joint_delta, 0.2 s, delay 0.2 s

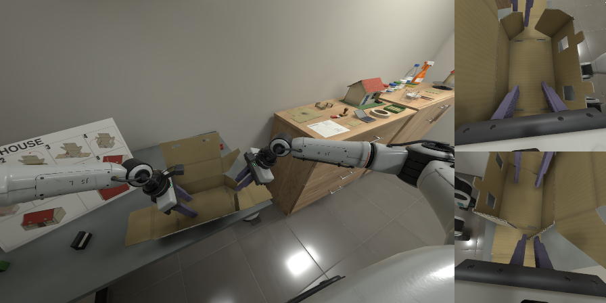R joints 65 61 -81 103 -95 53 -50, 497 -209 37, 25 42 -87, 97 -8 24, 20. L joints 96 17 -123 86 -68 37 -30, 483 -14 19, 3 -40 -91, -100 -7 0, 60. Torso joints 361. Base. Camera 147 -31 541, 72 -28 -64, -36 -93 0

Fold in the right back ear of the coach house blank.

R521447477505451511572492 L497496498496500499502501 T499 B500500501
